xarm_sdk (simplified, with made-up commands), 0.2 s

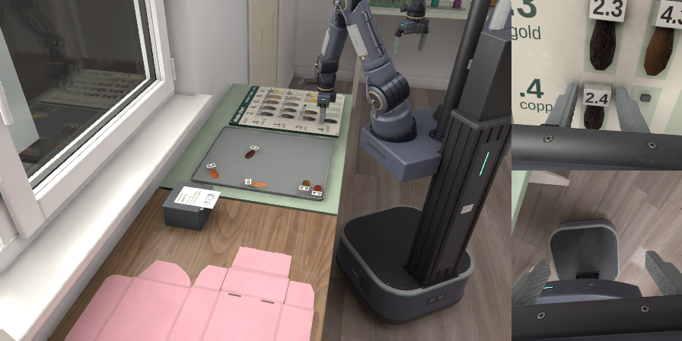R 361 -109 241, 0 0 -100, 0 -100 0, 110. L 312 294 27, 0 0 -100, 83 -55 0, 43. Base. Camera -992 1068 815, 77 -29 -58, -35 -94 0
right.set_servo_cartesian([361.1, -108.9, 240.6, 180.0, 0.1, 0.0])
right.set_gripper_position(850)
left.set_servo_cartesian([312.2, 294.4, 27.0, -180.0, -0.1, 56.5])
left.set_gripper_position(331)
base.move(0.0, 0.0, 0.0)

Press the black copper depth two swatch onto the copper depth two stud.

right.set_servo_cartesian([361.1, -109.0, 240.7, 180.0, 0.2, 0.0])
left.set_servo_cartesian([312.1, 294.1, 37.0, -180.0, 0.1, 56.6])
left.set_gripper_position(350)
